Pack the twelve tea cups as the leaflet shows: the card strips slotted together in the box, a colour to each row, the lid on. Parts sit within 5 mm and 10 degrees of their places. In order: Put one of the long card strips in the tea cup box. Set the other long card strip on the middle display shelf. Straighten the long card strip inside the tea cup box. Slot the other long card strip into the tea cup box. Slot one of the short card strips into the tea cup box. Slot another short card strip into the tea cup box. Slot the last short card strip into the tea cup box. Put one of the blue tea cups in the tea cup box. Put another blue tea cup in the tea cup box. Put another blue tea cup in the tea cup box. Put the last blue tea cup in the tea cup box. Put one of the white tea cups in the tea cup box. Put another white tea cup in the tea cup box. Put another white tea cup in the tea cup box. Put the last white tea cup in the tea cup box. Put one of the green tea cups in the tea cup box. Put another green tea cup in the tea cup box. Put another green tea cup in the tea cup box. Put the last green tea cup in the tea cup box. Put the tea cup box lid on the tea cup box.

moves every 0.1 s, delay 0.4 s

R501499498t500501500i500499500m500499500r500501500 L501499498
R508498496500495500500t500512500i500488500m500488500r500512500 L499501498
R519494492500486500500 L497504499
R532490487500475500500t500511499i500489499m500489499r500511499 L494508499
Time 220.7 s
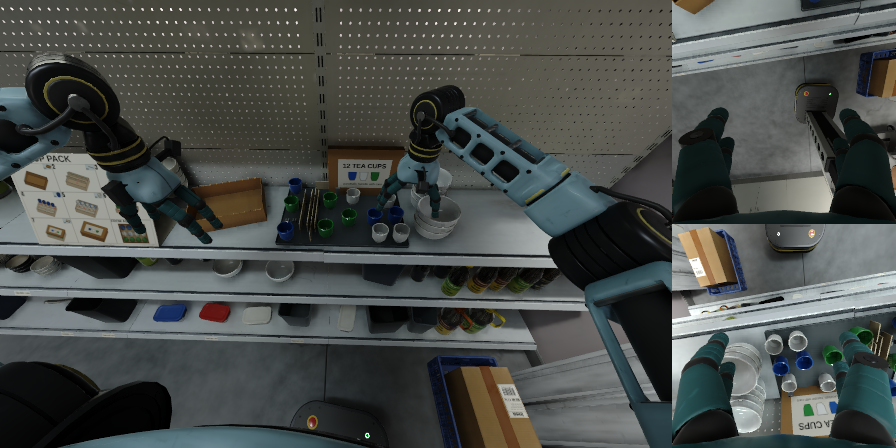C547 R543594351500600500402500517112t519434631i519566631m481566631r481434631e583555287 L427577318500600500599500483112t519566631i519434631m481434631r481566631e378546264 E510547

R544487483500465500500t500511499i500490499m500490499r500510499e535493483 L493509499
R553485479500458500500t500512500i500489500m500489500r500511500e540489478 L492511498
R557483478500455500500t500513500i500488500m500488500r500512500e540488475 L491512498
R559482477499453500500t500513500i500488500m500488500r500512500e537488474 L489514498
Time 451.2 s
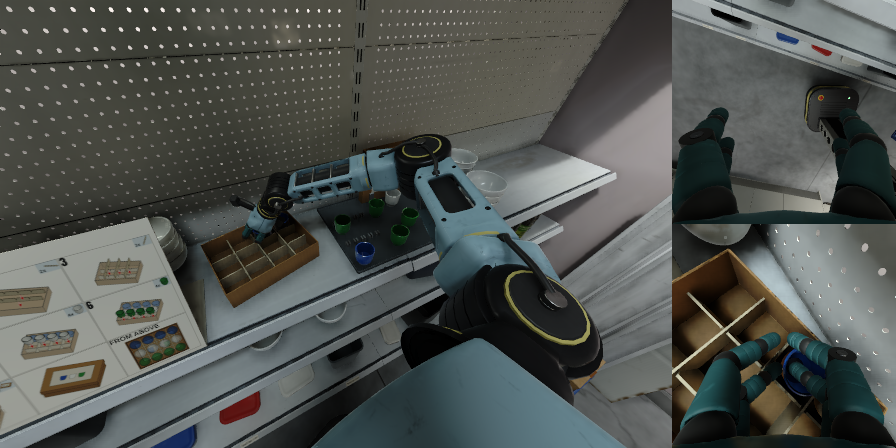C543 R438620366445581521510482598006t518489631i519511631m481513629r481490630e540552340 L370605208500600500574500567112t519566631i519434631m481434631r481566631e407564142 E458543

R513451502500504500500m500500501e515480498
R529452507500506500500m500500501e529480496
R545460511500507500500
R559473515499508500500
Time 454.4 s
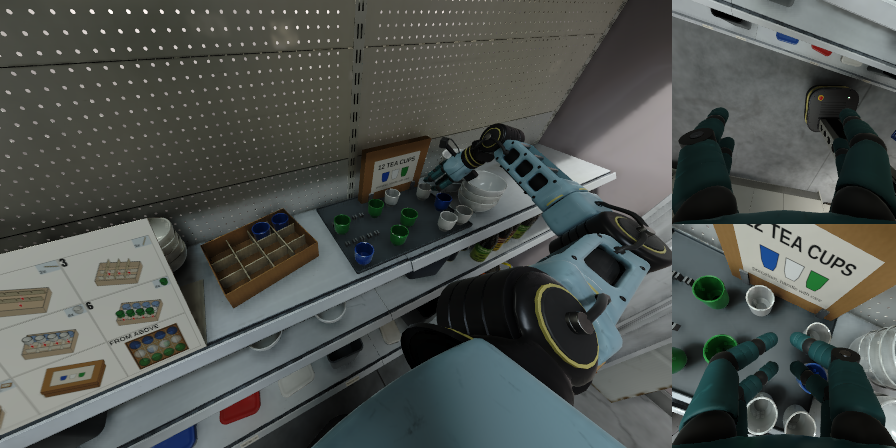C543 R581601406467581549566483573012t518486631i519514631m481514631r481486631e600566303 L370606208500600500574500567112t519566631i519434631m481434631r481566631e406564142 E458543

R502510499e500502500
hold
R500501499500500500500
hold
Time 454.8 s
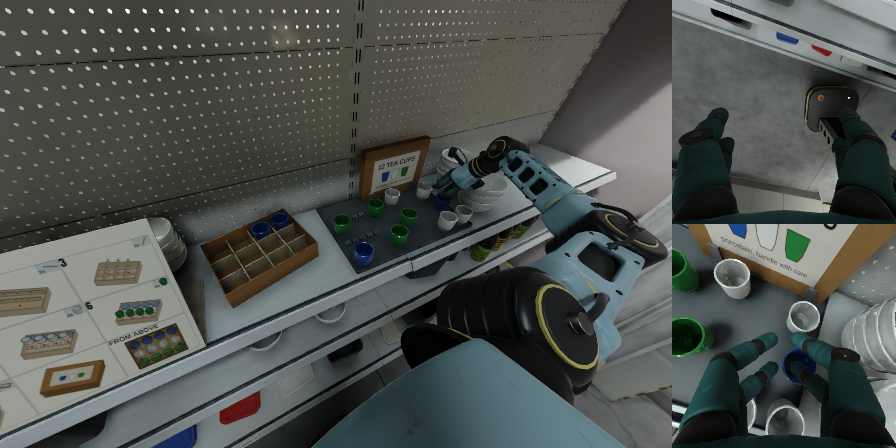C543 R589610409469580551569482570012t518486631i519514631m481514631r481486631e599566304 L370605208500600500574500567112t519566631i519434631m481434631r481566631e406564142 E458543

R500499499
R500501499
R502509500
R503519502
R503523502
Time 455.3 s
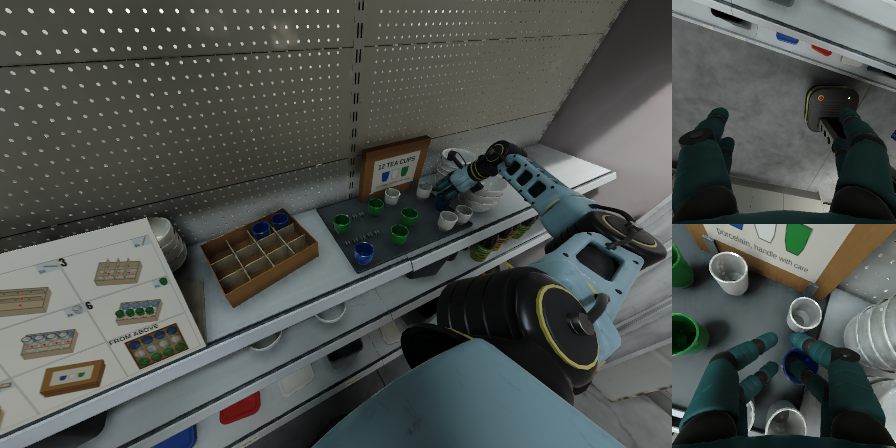C543 R589611409470581551569482570012t518486631i519514631m481514631r481486631e599566304 L370605208500600500574500567112t519566631i519434631m481434631r481566631e406564142 E458543

R502522501
R501514500
hold
hold
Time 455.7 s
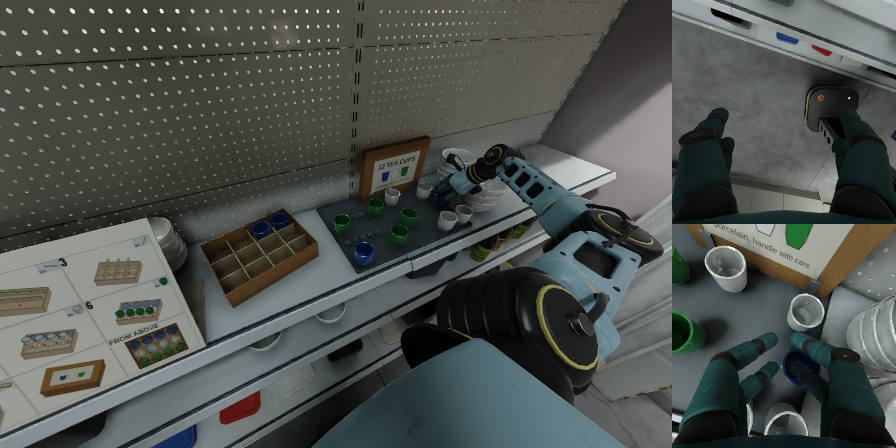C543 R589615409470581551569482570012t518486631i519514631m481514631r481486631e599567305 L370605208500600500574500567112t519566631i519434631m481434631r481566631e406564142 E458543

hold
hold
hold
hold
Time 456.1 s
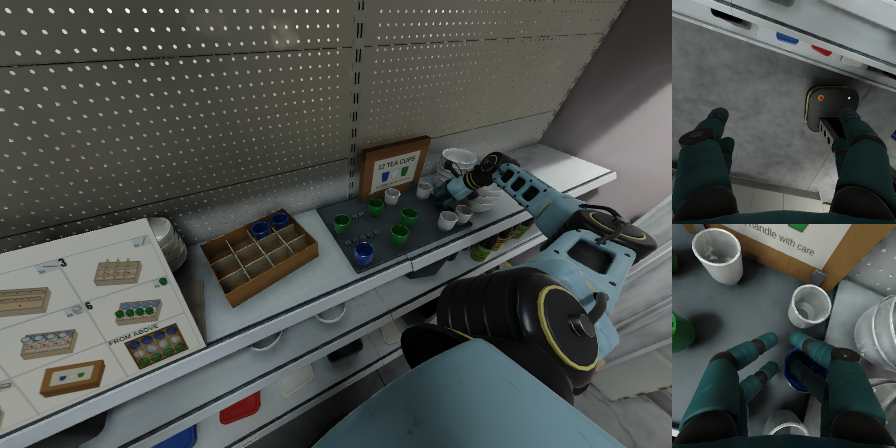C543 R590620410470581551569482570012t518486631i519514631m481514631r481486631e598567306 L370605208500600500574500567112t519566631i519434631m481434631r481566631e406564142 E458543

R499499498
hold
R499500498
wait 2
R500499499
hold
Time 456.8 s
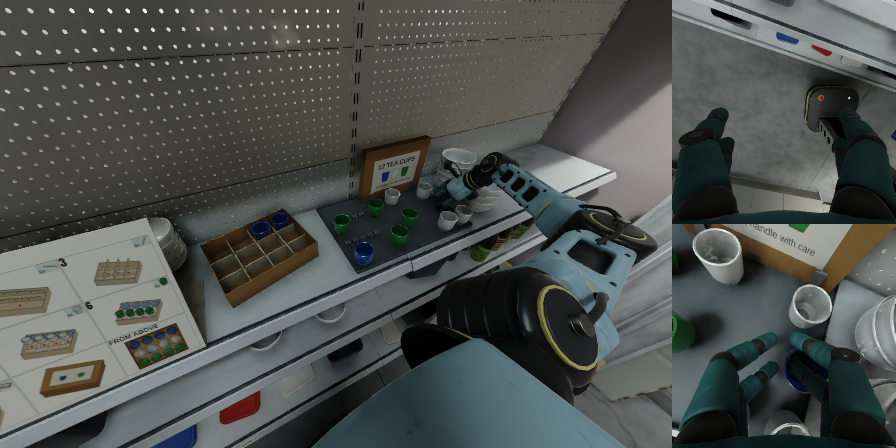C543 R589620410470581551569482570012t518486631i519514631m481514631r481486631e599567306 L370605208500600500574500567112t519566631i519434631m481434631r481566631e406564142 E458543

Rt500503500i500497500m500492499r500508499
Rm500487495r500513496
hold
Rm500491496r500508496
Rm500487493r500513493
Rm500484491r500516491
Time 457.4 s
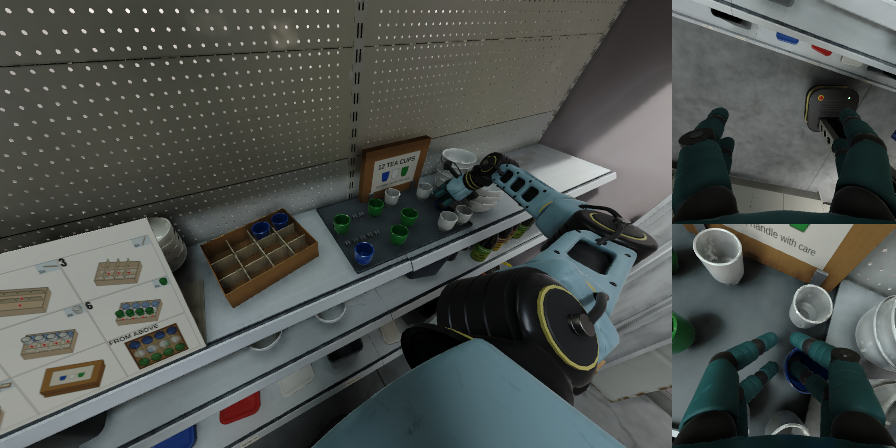C543 R589620410470581551569482570011t518487631i519513631m481513631r481487630e599567306 L370605208500600500574500567112t519566631i519434631m481434631r481566631e406564142 E458543

Rr500516491
Rm500484491
hold
hold
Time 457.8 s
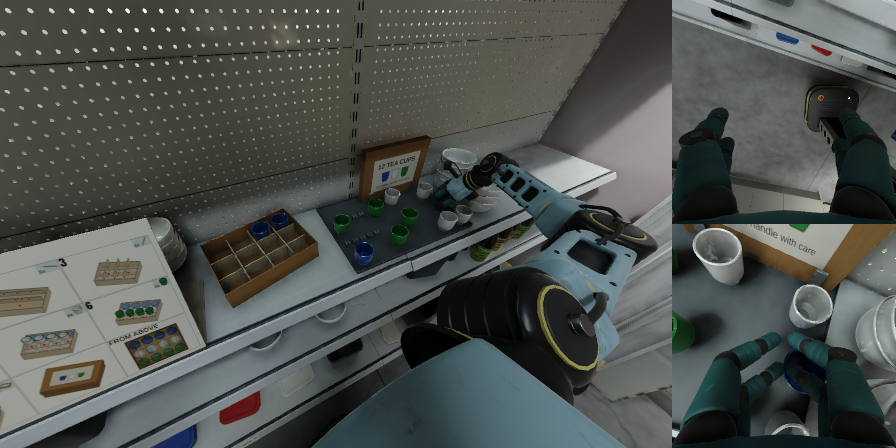C543 R589620410470581551569482570006t518489631i519511631m481508629r481493629e599567306 L370605208500600500574500567112t519566631i519434631m481434631r481566631e406564142 E458543

R500489499
R500478499
R499463498e502497498
R496453497500499500500e502495498
R484446493500497500500e502497498
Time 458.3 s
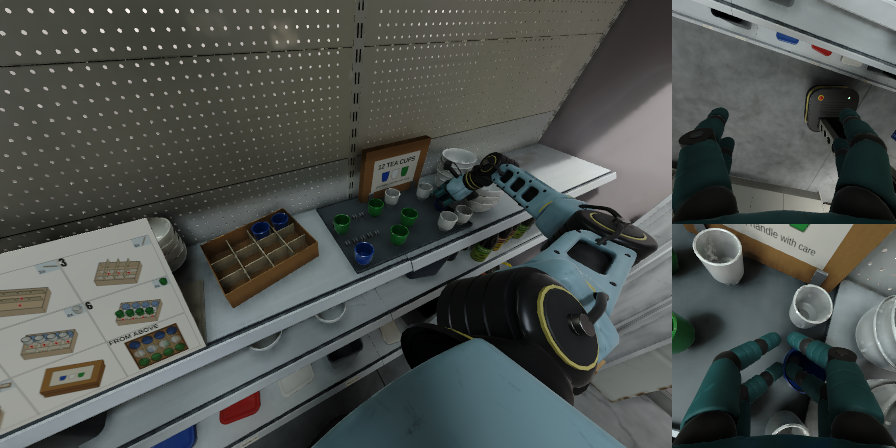C543 R589620410470581551569482570006t518489631i519511631m481507629r481493629e599567306 L370605208500600500574500567112t519566631i519434631m481434631r481566631e406564142 E458543

R469447489500495500500
R453459483500493500500
R440473479500492500500
R432486477500491500500
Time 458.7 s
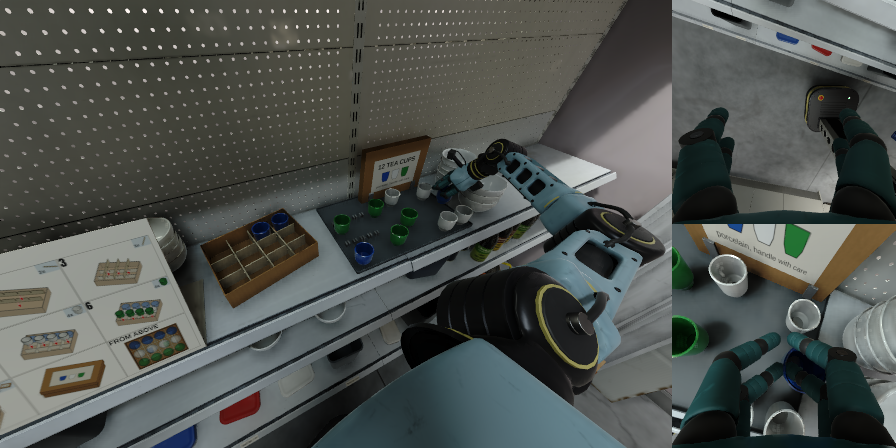C543 R589609409469581551569482570006t518489631i519511631m481507629r481493629e599566305 L370605208500600500574500567112t519566631i519434631m481434631r481566631e406564142 E458543

R428494475500491500500e502502496
R426498475500491501500e500501500
R426499474500491501500e498500504
R426499474500491501500e496498508
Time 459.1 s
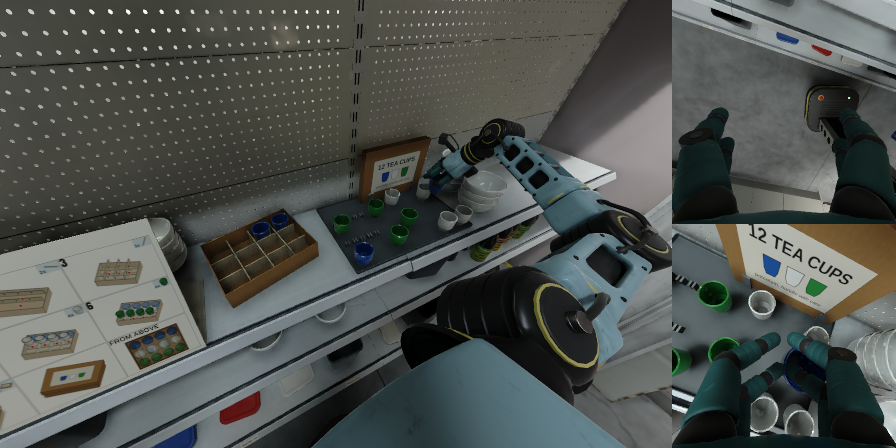C543 R574597405466581549564481575006t518489631i519511631m481507629r481493629e600565303 L370606208500600500574500567112t519566631i519434631m481434631r481566631e406564142 E458543

R426500474499491501500
R426500474500491501500
R425500474500491501500
R426500473500490501500
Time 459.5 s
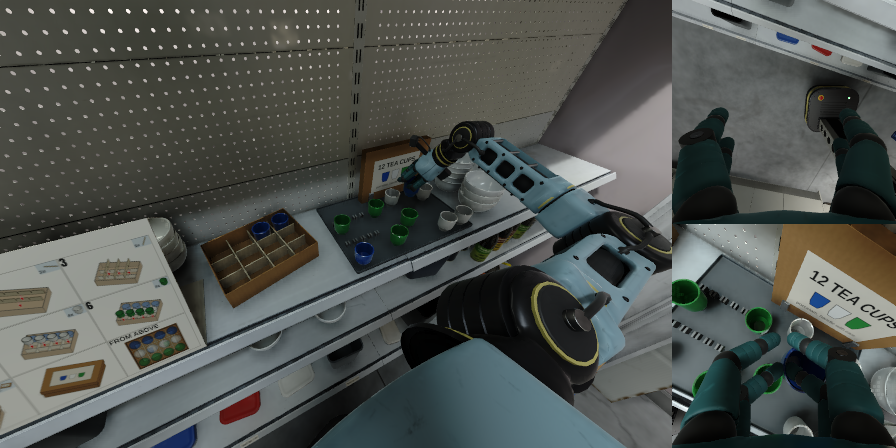C543 R551596397462581546557481580006t518489631i519511631m481507629r481493629e601565302 L370605208500600500574500567112t519566631i519434631m481434631r481566631e406564142 E458543

R426500474499490501500
R426500474499491501500
R426500474499491501500
R426500474500491501500
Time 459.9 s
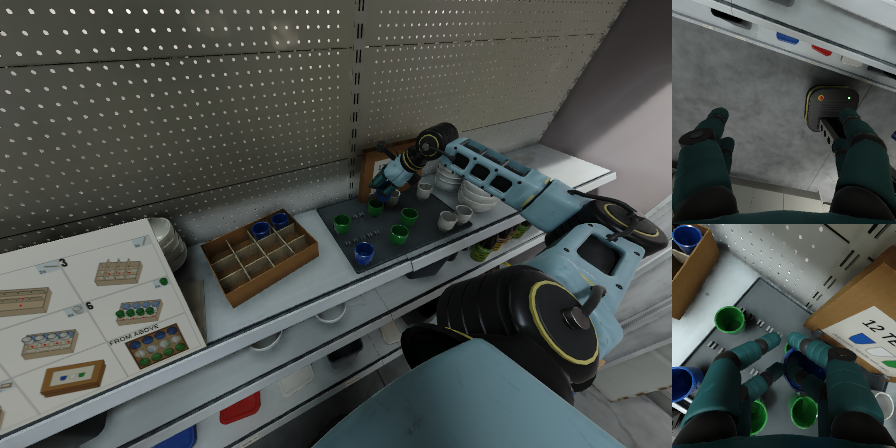C543 R528596390459581542549481585006t518489631i519511631m481507629r481494629e599563307 L370606208500600500574500567112t519566631i519434631m481434631r481566631e406564142 E458543

R426500473500491501500
R426500473500491501500
R426500474500491501500e456481533
R427500474500491501500e451479532
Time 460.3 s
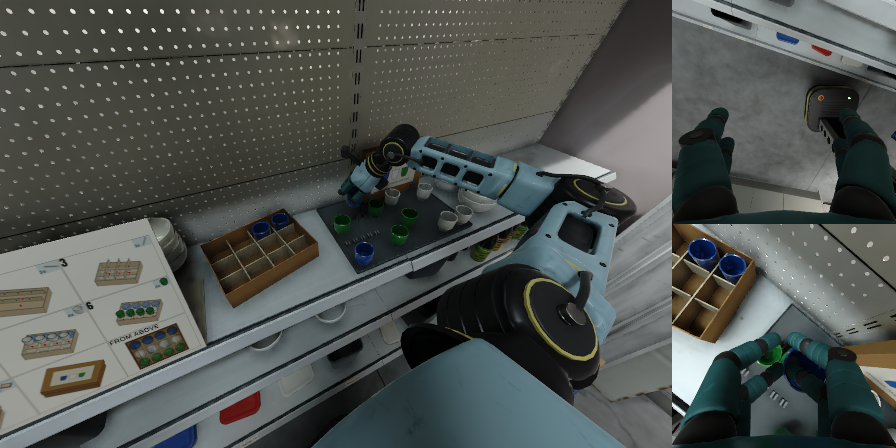C543 R505596382455581537541482589006t518489631i519511631m481507629r481494629e593558315 L370606208500600500574500567112t519566631i519434631m481434631r481566631e406564142 E458543

R427499474500491500500
R427499474500491500500
R427500474500491501500
R427500474500491501500
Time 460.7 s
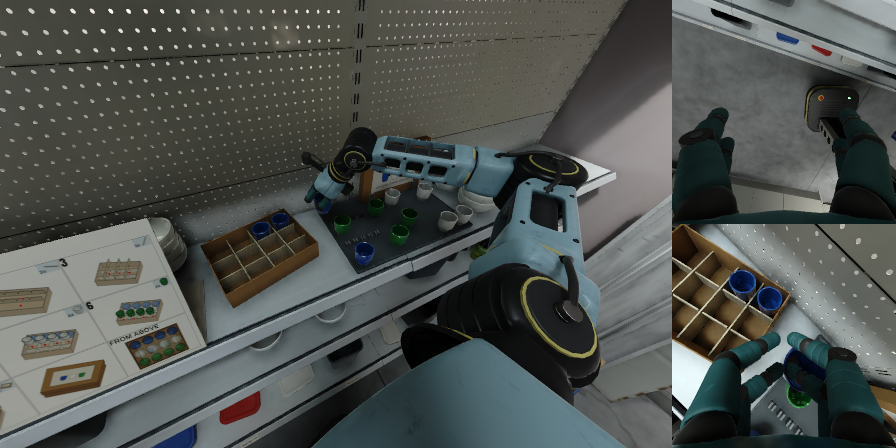C543 R482596374451581533533482593006t518489631i519511631m481507629r481494629e582553326 L370606208500600500574500567112t519566631i519434631m481434631r481566631e407564142 E458543

R427500474500491501500e434488514
R427500474500491501500e433489509
R429502475500492501500
R437507477500492501500
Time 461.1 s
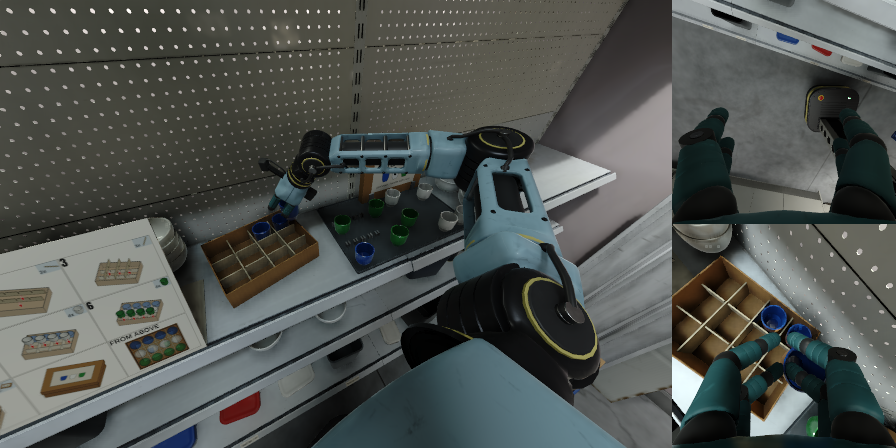C543 R459596367449581528524482595006t518489631i519511631m481507629r481494629e565546335 L370606208500600500574500567112t519566631i519434631m481434631r481566631e407564142 E458543

R447513481501494501500
R465519487
R481521492500498501500
R494516497500499501500
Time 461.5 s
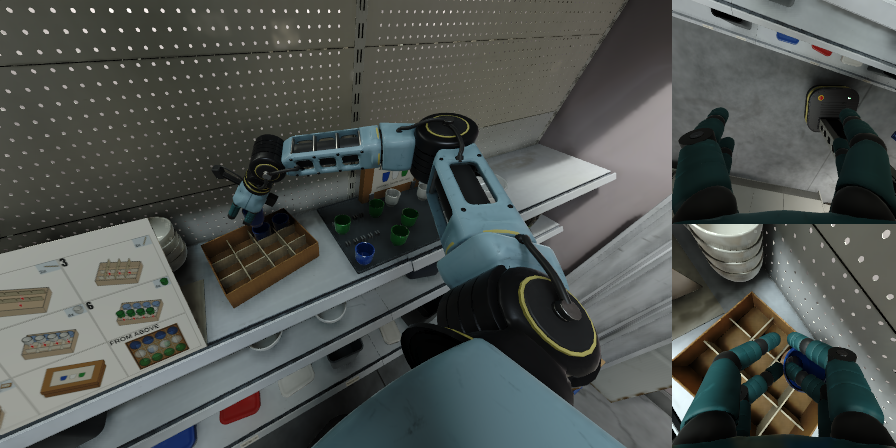C543 R439596360447581524516482597006t518489631i519511631m481507629r481494628e544543339 L370606208500600500574500567112t519566631i519434631m481434631r481566631e407564142 E458543

R500510499
hold
hold
hold
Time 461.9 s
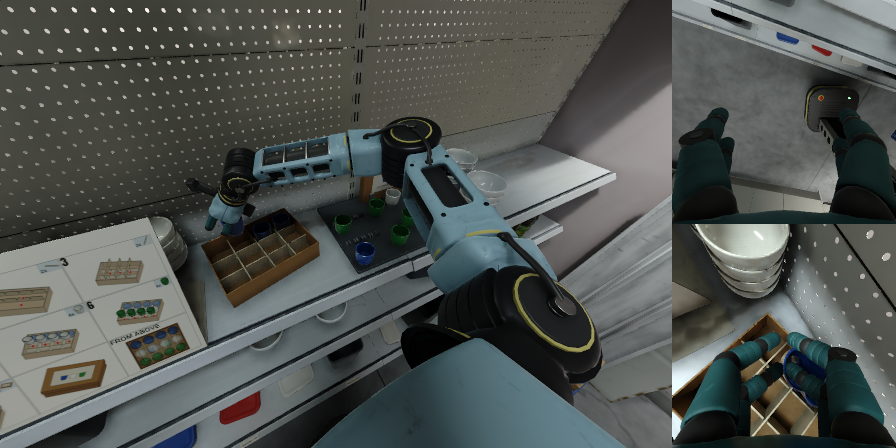C543 R425602355445581521511482598006t518489631i519511631m481507629r481494628e531544338 L370606208500600500574500567112t519566631i519434631m481434631r481566631e407564142 E458543

hold
hold
hold
hold
R503499500
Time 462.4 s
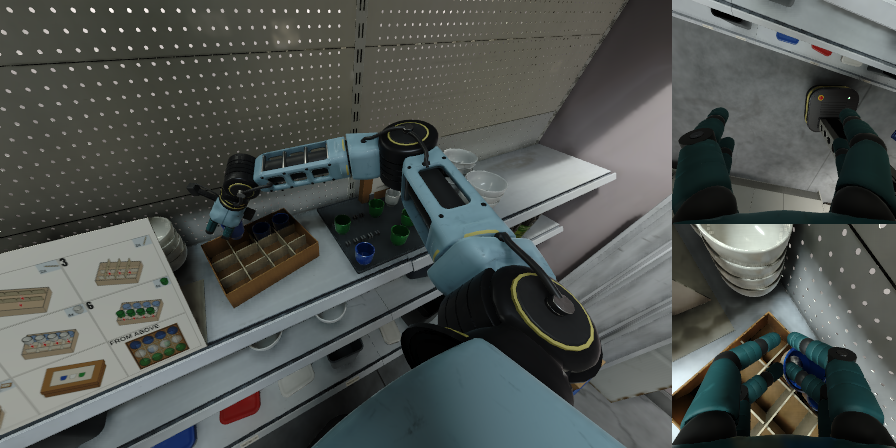C543 R424604355445581521510482598006t518489631i519511631m481507629r481494628e530546338 L370606208500600500574500567112t519566631i519434631m481434631r481566631e407564142 E458543

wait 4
R503512501
R504525501
R504536501
R503539501
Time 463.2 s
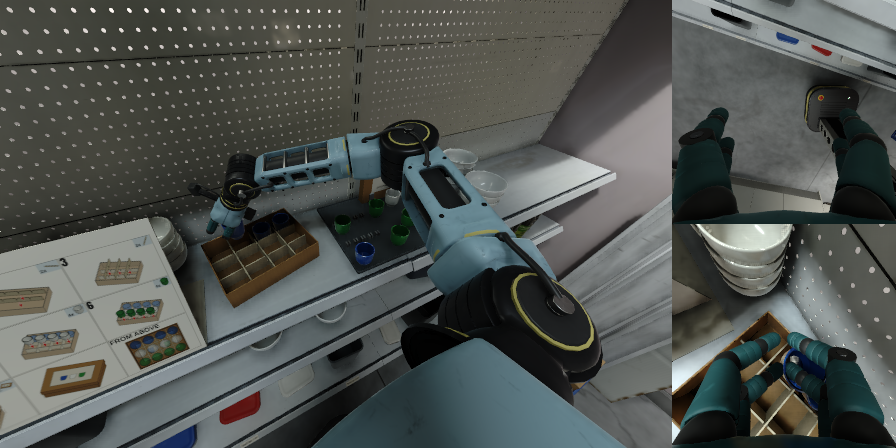C543 R425604355445581521510482598006t518489631i519511631m481507629r481494628e531546338 L370606208500600500574500567112t519566631i519434631m481434631r481566631e407564142 E458543

R502535500
R502527499e494510500
R502517499e496505499 Le499499501
hold
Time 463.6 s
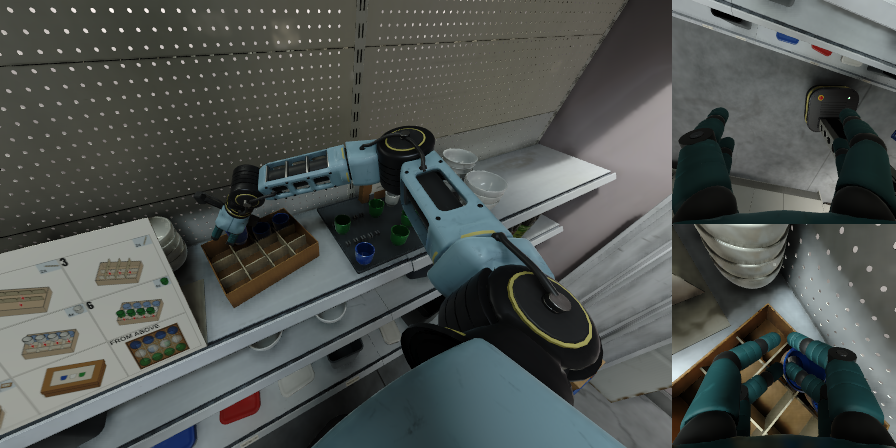C543 R425611355445581521510482598006t518489631i519511631m481507629r481494628e530548339 L370606208500600500574500567112t519566631i519434631m481434631r481566631e407564142 E458543

hold
hold
hold
hold
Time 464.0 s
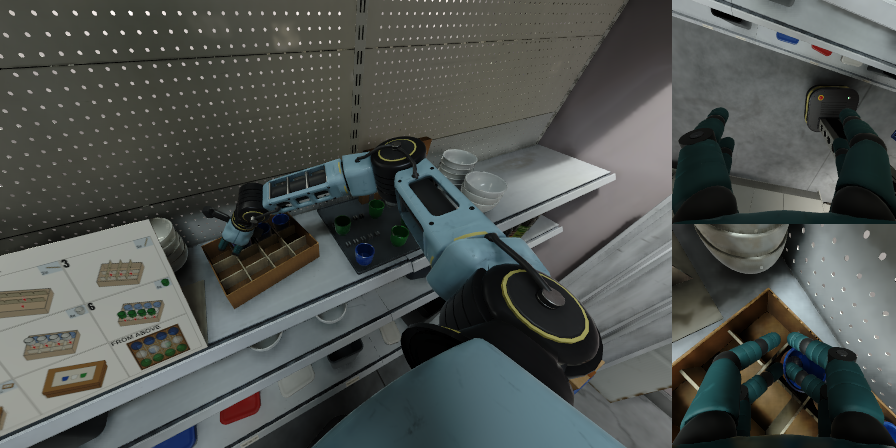C543 R425621355445581521510482598006t518489631i519511631m481507629r481494628e529552339 L370606208500600500574500567112t519566631i519434631m481434631r481566631e407564142 E458543

Rm500509499r500492501
Rm500507498r500488502
Rm500507498r500487502
Rm500505500r500492502
Rm500501501r500495502
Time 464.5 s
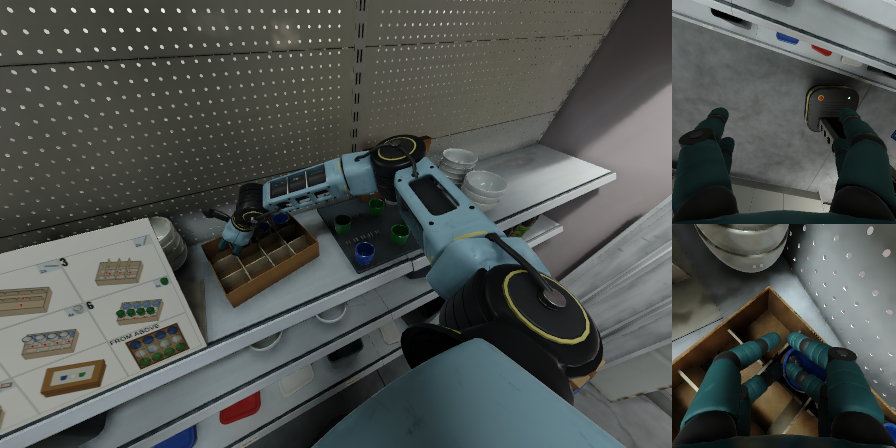C543 R425620355445581521510482598006t518489631i519511631m481507629r481494628e529552339 L370606208500600500574500567112t519566631i519434631m481434631r481566631e407564142 E458543

Rm500499502r500498503
Rr500501502
Rm500498501r500503502
R501501500r500504501
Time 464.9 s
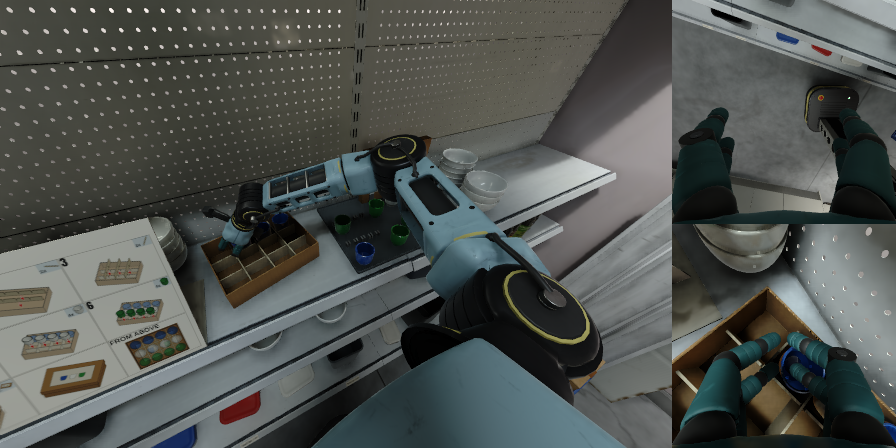C543 R425620356445581521510482598006t518489631i519511631m481514627r481487629e529552339 L370606208500600500574500567112t519566631i519434631m481434631r481566631e407564142 E458543

Rr500504500
Rr500502498
Rr500500497
Rr500497498
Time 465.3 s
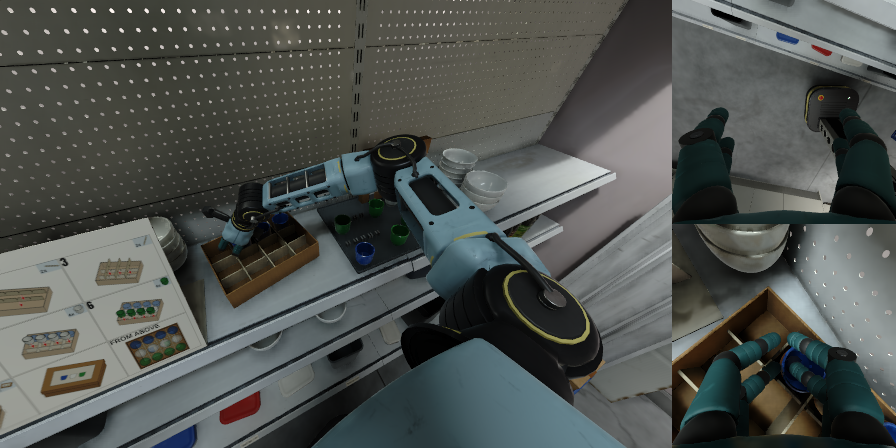C543 R425620355445581521510482598006t518489631i519511631m481514629r481489631e529552339 L370606208500600500574500567112t519566631i519434631m481434631r481566631e407564142 E458543

Rr500498499
Rr500498500
R501496500t500497500i500503500m500501502r500496502
R501486500
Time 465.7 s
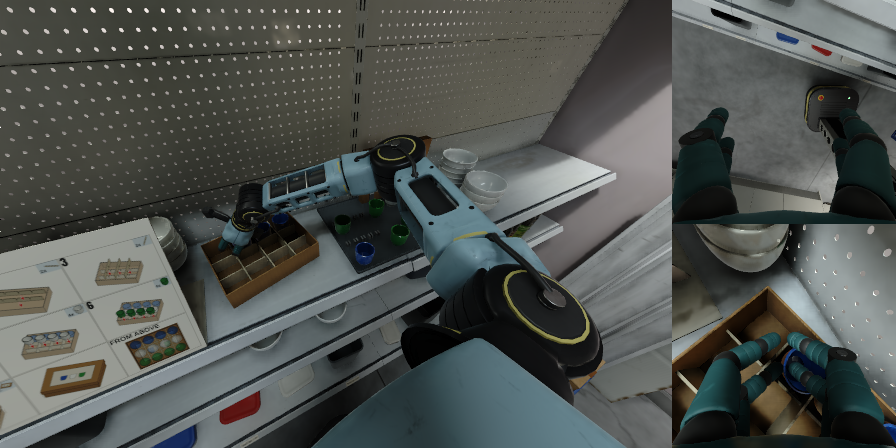C543 R425620355445581521510482598006t518489631i519511631m481513629r481491629e529552339 L370606208500600500574500567112t519566631i519434631m481434631r481566631e407564142 E458543

R503474500r500497502
R506460500499502500500
R514452500497505501500
R530453500495507501500
R547461500493509501500
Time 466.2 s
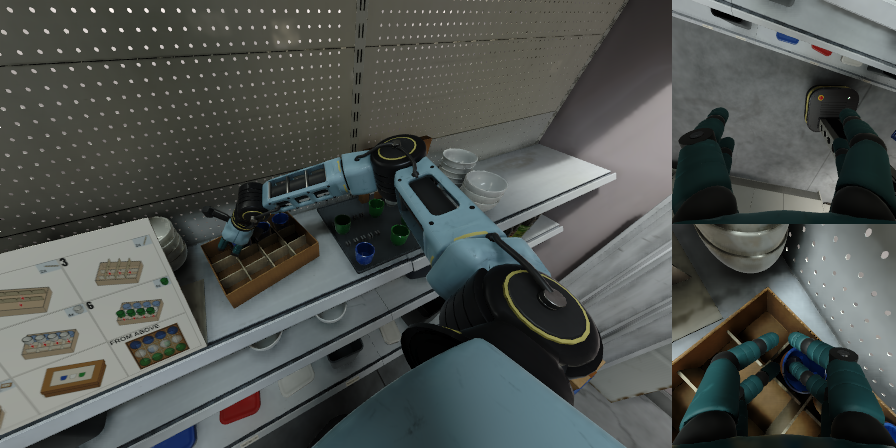C543 R425619355445581521510482598010t518487631i519513631m481514631r481487630e529552339 L370606208500600500574500567112t519566631i519434631m481434631r481566631e407564142 E458543

R561473501493509501500
R569485502492510501500e565496494
R573493502492510500500e566504490
R574498501492510501500e568508484
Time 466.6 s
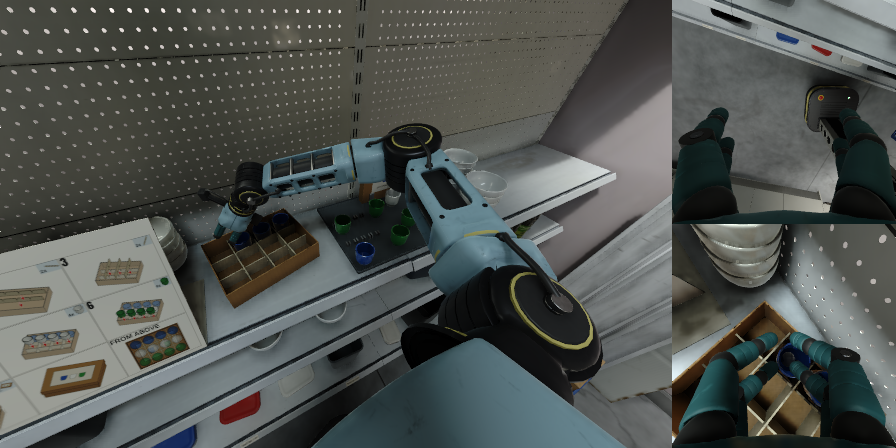C543 R429606356445581521514484598012t518486631i519514631m481514631r481486631e535547339 L370606208500600500574500567112t519566631i519434631m481434631r481566631e407564142 E458543

R574500500492510501500
R574500500492510501500
R574500500492510502500
R574501501493510502500
